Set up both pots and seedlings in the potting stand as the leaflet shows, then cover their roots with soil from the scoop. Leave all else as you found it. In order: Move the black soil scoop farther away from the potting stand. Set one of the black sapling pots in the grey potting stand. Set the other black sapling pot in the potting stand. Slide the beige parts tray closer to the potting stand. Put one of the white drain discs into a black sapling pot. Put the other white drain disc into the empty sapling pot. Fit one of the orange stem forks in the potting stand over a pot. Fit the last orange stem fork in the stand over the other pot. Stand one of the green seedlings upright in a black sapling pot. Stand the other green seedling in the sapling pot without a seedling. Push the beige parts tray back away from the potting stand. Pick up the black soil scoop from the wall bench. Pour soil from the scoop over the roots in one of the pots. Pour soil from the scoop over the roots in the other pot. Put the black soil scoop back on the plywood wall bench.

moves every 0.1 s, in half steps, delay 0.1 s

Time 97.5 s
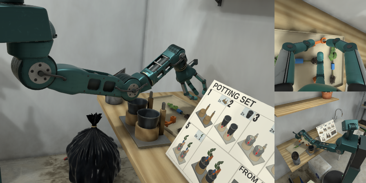C519 R579593530560580497506492401034t500475652i522513652m478513652e496574480

R494504491532526530500
R496504495531524528500
R498512496526520526500
R503526501518512517500
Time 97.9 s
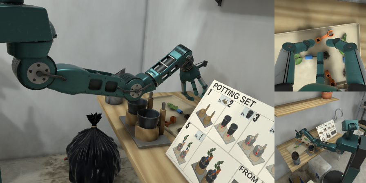C519 R577595529542591508487514402034t500475652i522513652m478513652e499573476

R507538501507506508500
R505528502
hold
R500500500
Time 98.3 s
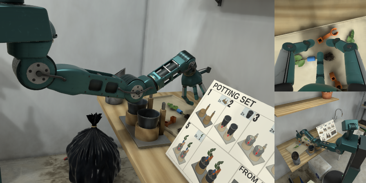C519 R578600530537592511482519403034t500475652i522513652m478513652e500573474

hold
R500504500
R505522502502500499500
R510542503
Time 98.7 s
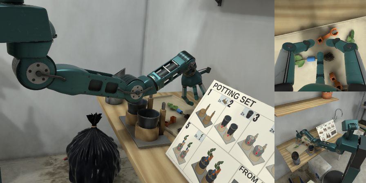C519 R578601530537592511482519403034t500475652i522513652m478513652e500573474

R512546502
R510540503
R508536503
R507532501
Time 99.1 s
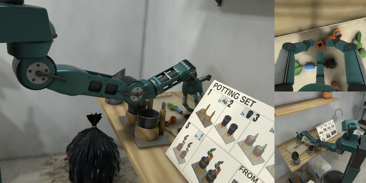C519 R580610530537592512482519404034t500475652i522513652m478513652e500575473

R504518500
hold
R500500500
hold
Rt500502500i498499500m502499500
Rt500508500i493496500m507496500
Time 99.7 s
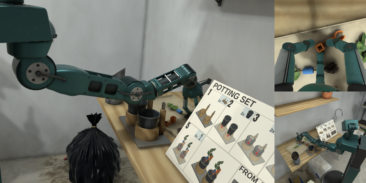C519 R581614530537592512482520404033t500475652i522513652m478513652e500575473

Rt500511500i490494500m510494500
Rt500506500i495497500m505497500
Rt500502498i495497497m505497497
Rt500508495i490494493m512493492
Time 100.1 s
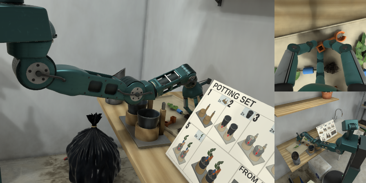C519 R581614530537592512482520404020t500482653i515509653m483510653e500575473

Rt500511493i488493491m515491490
Rt500508496i493496496m511493494
hold
Ri496498499
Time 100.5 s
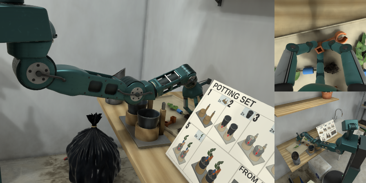C519 R581614530537592512482520404016t500483651i512507649m485509651e500575473

Rm510493494
hold
hold
R500498500m510493494
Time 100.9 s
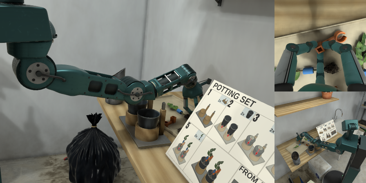C519 R581614530537592512482520404016t500483651i512507650m484509651e500575473

R500492500m510492494e500494500
R500482500m510492494e499484498
R500472500m510492494e499474498
R500466500m510492494e499468498
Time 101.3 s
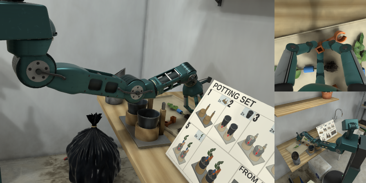C519 R581611530537592512482520404016t500483651i512507650m484509651e500573473

R500458500m510492494e497464499
R500456500i496497498m510492494e500462500
R500460500m510491494e500464500
R500466500i496497498m510491494e497468499
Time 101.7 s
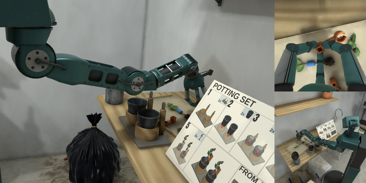C519 R581602530537592512482520404016t500483651i512507650m484509651e500566473

R500468500i496497498m510491494e499470498
R500470500i496497498m509491494e497470499
R500470500i496497498m509491494e497468499
R500468500i497497498m509491494e497466499
